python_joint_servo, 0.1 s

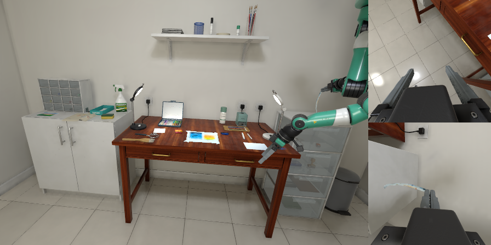R joints 98 -31 136 44 -50 -136, 88 -511 380, 42 -83 -36, 16 -32 93, 1. L joints 0 -6 75 0 -41 0, 330 199 83, 48 0 -88, 0 -100 0, 80. Torso joints 468. Base. Camera 258 1096 517, 49 -81 -31, -85 -53 4
right.servo_j([1.708, -0.535, 2.377, 0.770, -0.873, -2.370])
right.gripper.move(0.001)
left.servo_j([0.000, -0.097, 1.316, 0.000, -0.718, 0.000])
left.gripper.move(0.080)
torso.move(0.468)
base.move(0.000, 0.000, 0.000)

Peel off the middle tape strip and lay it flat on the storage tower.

right.servo_j([1.705, -0.541, 2.378, 0.769, -0.867, -2.370])
right.gripper.move(0.000)
left.servo_j([0.007, -0.096, 1.316, 0.003, -0.719, -0.009])
base.move(-0.007, -0.017, 0.000)
